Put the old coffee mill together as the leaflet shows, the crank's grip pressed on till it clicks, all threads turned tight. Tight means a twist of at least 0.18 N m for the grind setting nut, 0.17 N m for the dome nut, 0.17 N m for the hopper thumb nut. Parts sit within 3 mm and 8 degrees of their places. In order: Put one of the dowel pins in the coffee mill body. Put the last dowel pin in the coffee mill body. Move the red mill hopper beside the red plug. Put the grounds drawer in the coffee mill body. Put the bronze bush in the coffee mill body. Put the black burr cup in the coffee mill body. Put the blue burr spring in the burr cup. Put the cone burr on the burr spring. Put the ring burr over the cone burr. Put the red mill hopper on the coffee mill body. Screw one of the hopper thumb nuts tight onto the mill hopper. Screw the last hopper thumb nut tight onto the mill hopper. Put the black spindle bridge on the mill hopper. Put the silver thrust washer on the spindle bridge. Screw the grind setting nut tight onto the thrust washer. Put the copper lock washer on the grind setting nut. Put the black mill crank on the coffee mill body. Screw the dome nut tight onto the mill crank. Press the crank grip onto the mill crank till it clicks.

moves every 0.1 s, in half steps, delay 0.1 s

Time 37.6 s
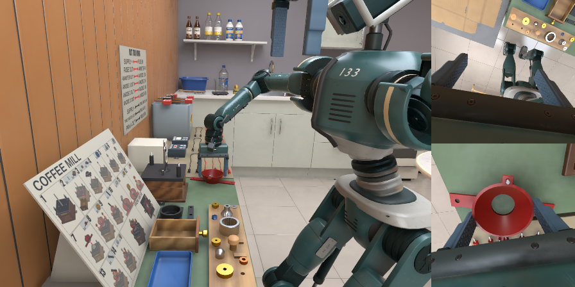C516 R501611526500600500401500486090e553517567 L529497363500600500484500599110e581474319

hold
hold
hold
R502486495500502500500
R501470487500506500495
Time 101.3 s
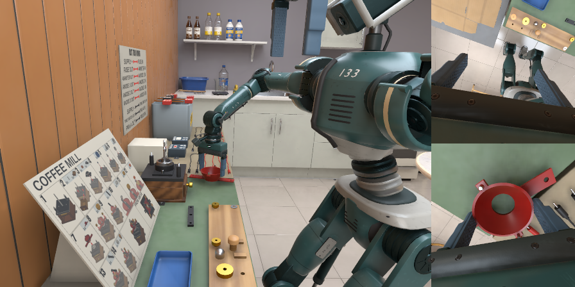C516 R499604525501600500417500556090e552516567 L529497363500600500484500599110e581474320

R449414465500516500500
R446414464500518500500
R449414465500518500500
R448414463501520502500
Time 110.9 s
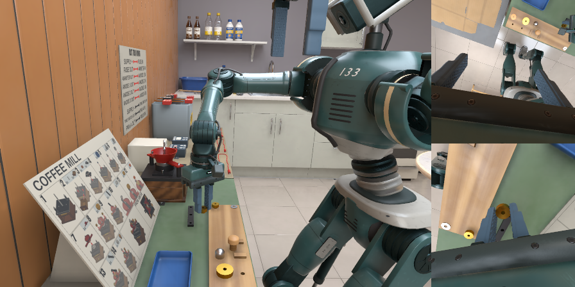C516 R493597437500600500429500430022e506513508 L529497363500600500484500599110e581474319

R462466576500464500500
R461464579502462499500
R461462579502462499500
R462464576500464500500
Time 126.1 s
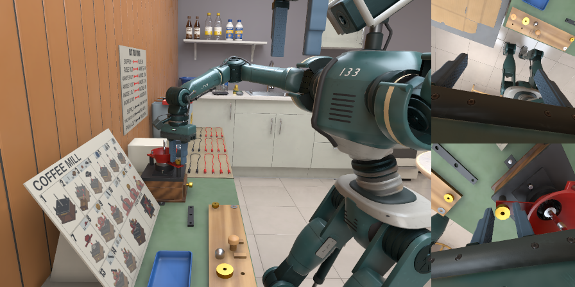C516 R472582483500600502403499525031e519507538 L529497363500600500484500599110e581474319

R500500500500394500500e500500500
R500500500500392500500
R499500498500392500500
R500500500500394500500
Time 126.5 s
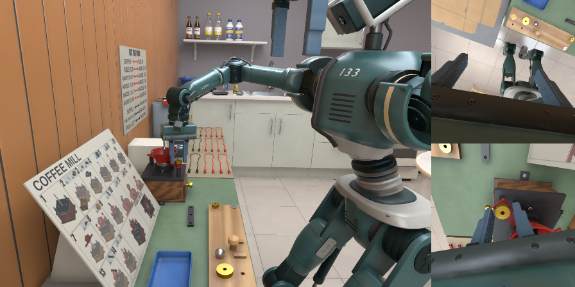C516 R472583483499600501415500447031e519507539 L529497363500600500484500599110e581474319

R500500500500394500500e500500500
R500500500500394500500
R500500500500394500500
R500500500502394499500
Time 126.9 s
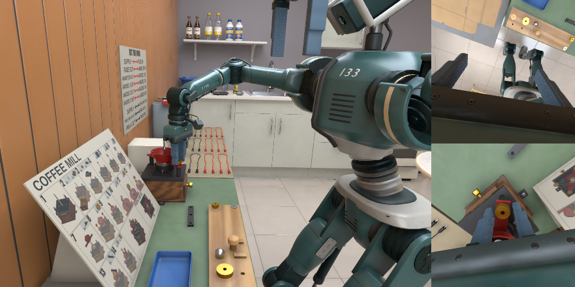C516 R472582483499600500479500402031e519508539 L529497363500600500484500599110e581474319

R500500500502392499500e500500500
R500500500500400500500
R500500500500438500500
hold
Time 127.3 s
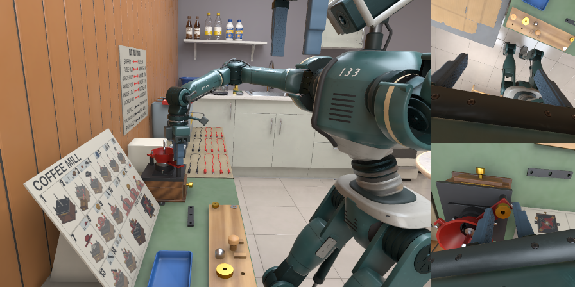C516 R472582483499600500551500414031e519509539 L529497363500600500484500599110e581474319

hold
R500500500500500500469
hold
hold
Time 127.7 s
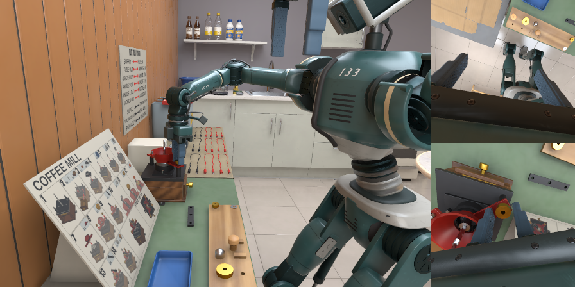C516 R472582483499600500554500416023e519509539 L529497363500600500484500599110e581474319

hold
hold
hold
R500500500500546500500
R500500500500590500500
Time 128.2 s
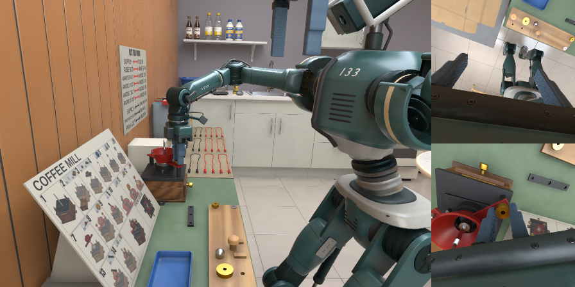C516 R472582483499600500543501410021e519509539 L529497363500600500484500599110e581474319

R500500500500606500500e498490496
R500500500500606500500
R500500500500606500500
R500500500500606500500
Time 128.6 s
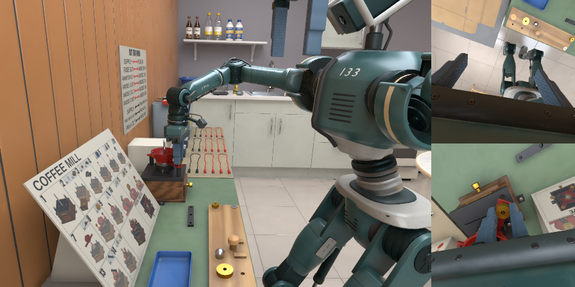C516 R472582483499600501456501410021e519508539 L529497363500600500484500599110e581474319

R500500500500608500500
R499500498500608500500
R499500498500606500500e498492496
R499500498500606500500
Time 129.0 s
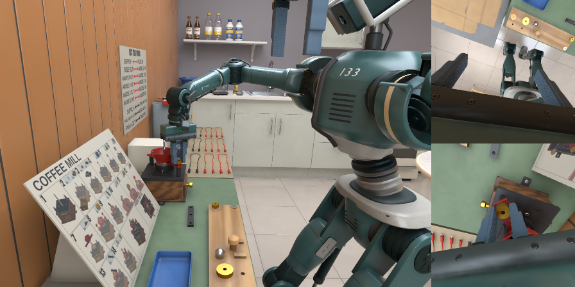C516 R472583483500600501408500461021e519507539 L529496363500600500484500599110e581474319

R499500498500608500500
R499500498500606500500
R497500499500606500500e498492496
R497500499500608500500
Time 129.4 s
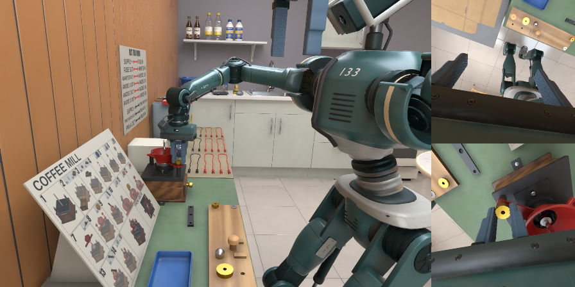C516 R472583483500600502412500548021e519506538 L529496363500600500484500599110e581474319

R497500499501608502500
R497500499501608502500
R497500499501606502500
R497500499501606502500e498494496
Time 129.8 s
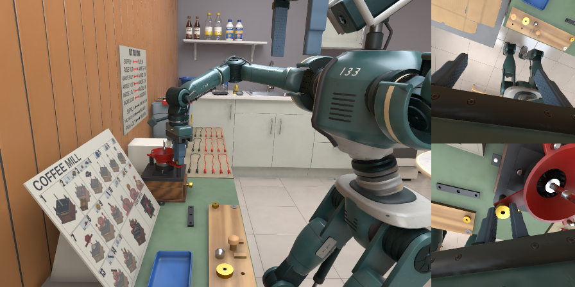C516 R473583483501600501474499597021e519506538 L529497363500600500484500599110e581474319

R496500500501608502500
R496500500501608502500
R496500500501606502500e498490494
R496500500501608502500
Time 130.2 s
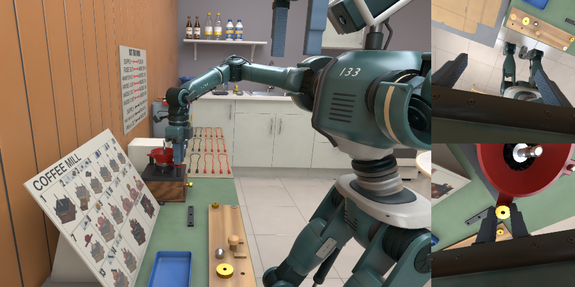C516 R473583483501600501543499590021e519504538 L529496363500600500484500599110e581474319

R496500502501608502500
R496500502501606502500
R496500502500606500500
R496500502500606500500e498492494
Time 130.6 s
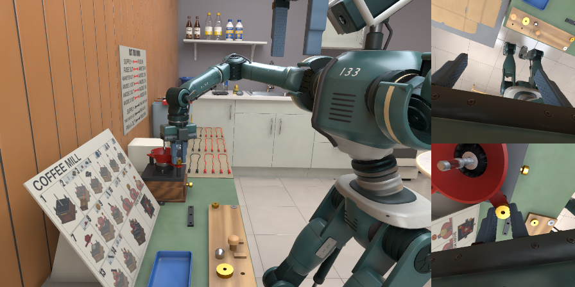C516 R472583483501600500598499522021e519504538 L529497363500600500484500599110e581474319

R498500501500608500500
R498500501500600500510
R498500501500562500500
R498500501500522500500
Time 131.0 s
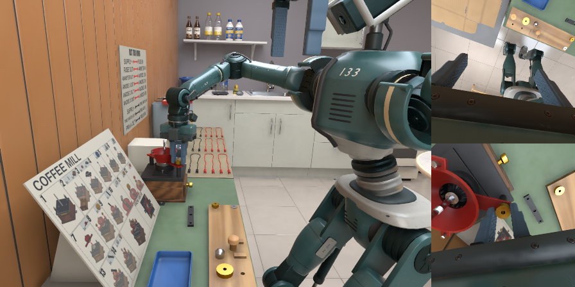C516 R472583483500600500594500466031e519502537 L529497363500600500484500599110e581474319

hold
R500500500502492499500
R500500500502454499500
R500500500500414500500e500500500
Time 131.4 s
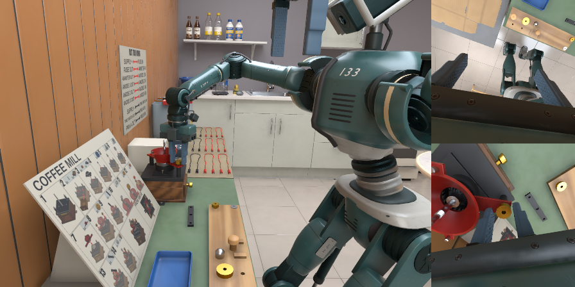C516 R472583483500600501599500487031e518503537 L529497363500600500484500599110e581474319

R501500502500396500500
R502500499500394500500
R502500499500394500500
R500500500500394500500
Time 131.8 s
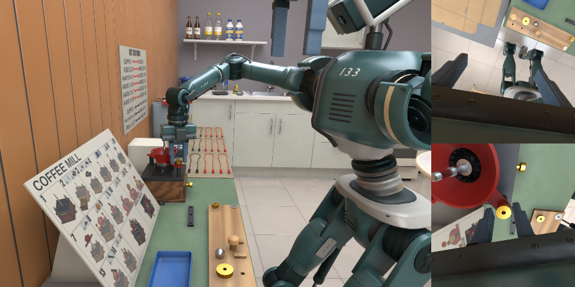C516 R472583483500600501584499554031e519504537 L529497363500600500484500599110e581474319

R500500500500394500500e500502500
R501500502500394500500
R500500500500394500500
R500502500500392500500
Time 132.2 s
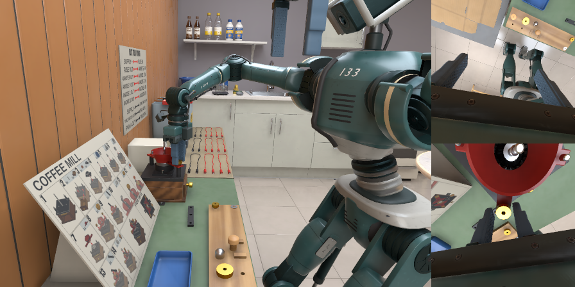C516 R472583483500600501509499600031e519505538 L529497363500600500484500599110e581474319

R498500501500394500500e500500500
R498500501500394500500
R500500500500394500500
R500500500500394500500
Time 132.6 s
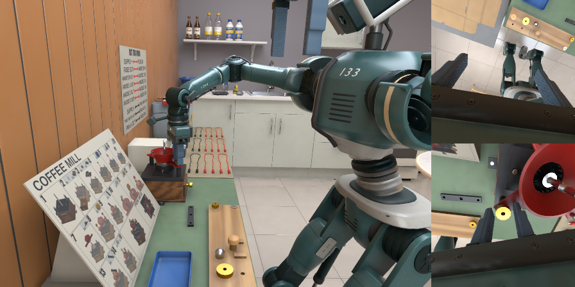C516 R472583483500600502442499582031e519506538 L529497363500600500484500599110e581474319

R500500500500392500500
R500500500500392500500e500500500
R500500500500394500500
R500498500500394500500
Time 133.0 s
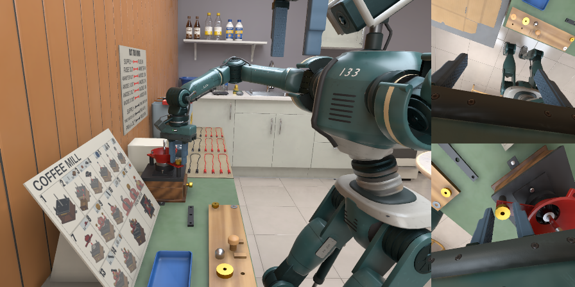C516 R472583483499600501401499515031e519506538 L529497363500600500484500599110e581474319

R501500502500394500500
R500500500500394500500e500500500
R499500498500392500500
R499500498500392500500
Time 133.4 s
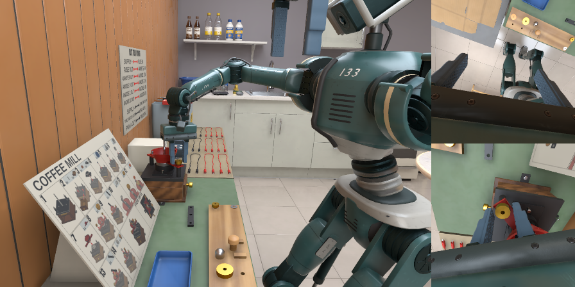C516 R472583483499600501421500439031e519507539 L529497363500600500484500599110e581474319

R500500500502394499500
R500500500502394499500
R500500500500392500500e500498500
R500500500500394500500
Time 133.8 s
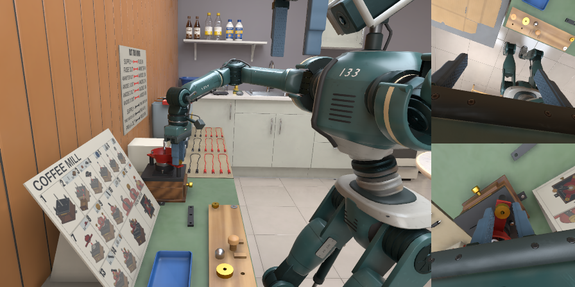C516 R472583483499600501490501400031e519508539 L529497363500600500484500599110e581474319

R500500500500394500500
R500502500500400500500
R500500500500438500500
hold
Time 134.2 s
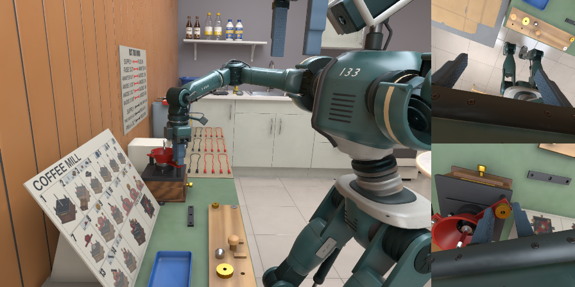C516 R472583483499600500554500416031e519509539 L529497363500600500484500599110e581474319

hold
R500500500500500500469
hold
hold
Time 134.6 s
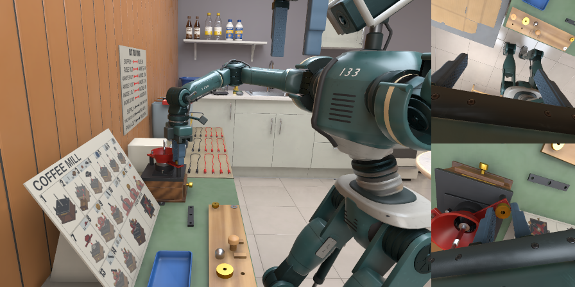C516 R472583483499600500555500416022e519509539 L529497363500600500484500599110e581474319

hold
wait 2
R500500500500544500500
R500500500500590500500e498490496
R500500500500606500500
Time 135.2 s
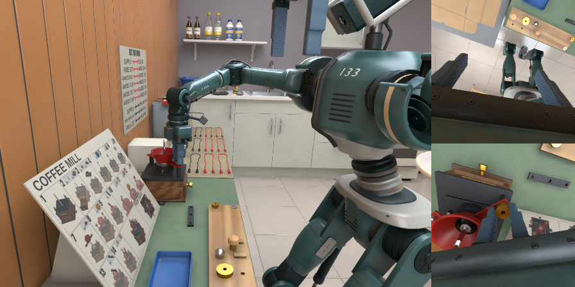C516 R472583483499600500534500406021e519508539 L529497363500600500484500599110e581474319

R500500500500606500500
R500500500500606500500
R500500500500608500500
R500500500500606500500e499494498
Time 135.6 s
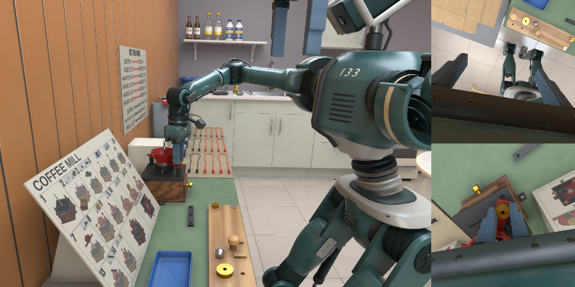C516 R472583483499600501456500410021e519508539 L529497363500600500484500599110e581474319

R499500498500606500500
R499500498500608500500
R499500498500606500500
R499500498500606500500e498494496
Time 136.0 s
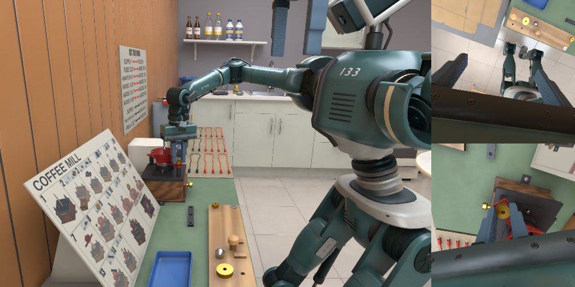C516 R472583483500600502402500479021e519507539 L529497363500600500484500599110e581474319

R499500498500608500500
R499500498500608500500
R497500499498606501500
R497500499499606503500e498492496
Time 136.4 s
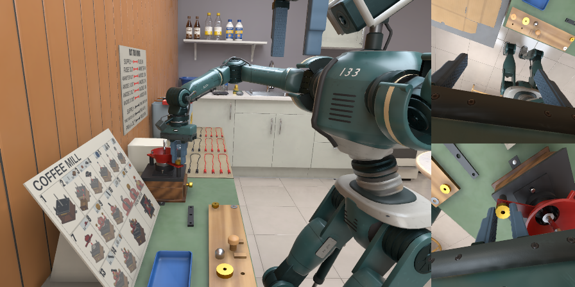C516 R472583483500600502417500556021e519507538 L529497363500600500484500599110e581474319

R497500499501606502500
R497500499500608500500
R497500499500608500500
R496500500501608502500
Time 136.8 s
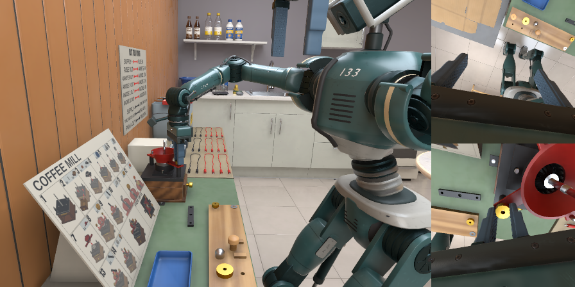C516 R473583483501600501483499599021e519506538 L529497363500600500484500599110e581474319

R496500500501608502500e498492496
R496500500501608502500
R496500500501606502500
R496500502501608502500
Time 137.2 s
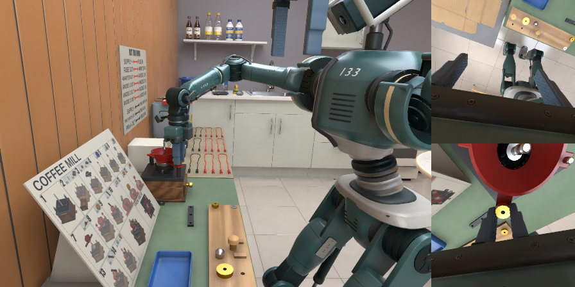C516 R473583483501600501552499586021e519505538 L529496363500600500484500599110e581474319

R496500502500608500500e498490494
R496500502500608500500
R496500502501606502500
R498500501500606500500
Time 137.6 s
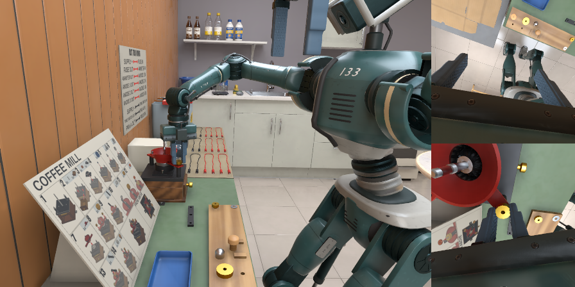C516 R472583483501600500598499522021e519503537 L529497363500600500484500599110e581474319

R498500501500600500510
R498500501500562500500
R498500501500522500500
hold
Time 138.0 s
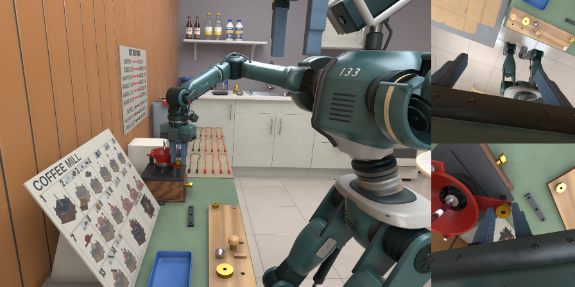C516 R472583483500600500594500465031e519503537 L529497363500600500484500599110e581474319

R500500500500492500500
R500500500500454500500e499498498
R501500502502416499500
R500500500500398500500
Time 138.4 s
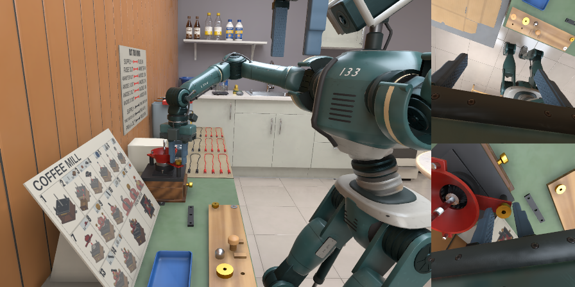C516 R472583483500600500599500487031e519503537 L529497363500600500484500599110e581474319

R502502499500392500500
R501500502500392500500
R500500500500392500500e500500500
R500500500500394500500
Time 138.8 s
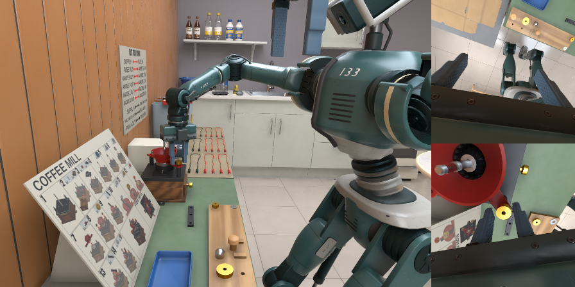C516 R472583483501600501571499571031e519504537 L529497363500600500484500599110e581474319

R500500500500394500500 L500500500
R500500500500394500500
R500500500500394500500
R500500500500394500500e500500500
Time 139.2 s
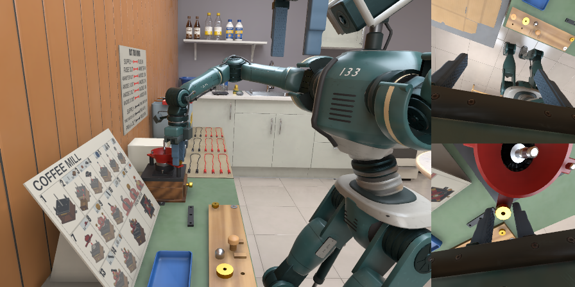C516 R472583483501600501508499600031e519506538 L529497363500600500484500599110e581474319

R500500500500394500500
R500500500500394500500
R501502502500394500500
R500500500500394500500e500500500
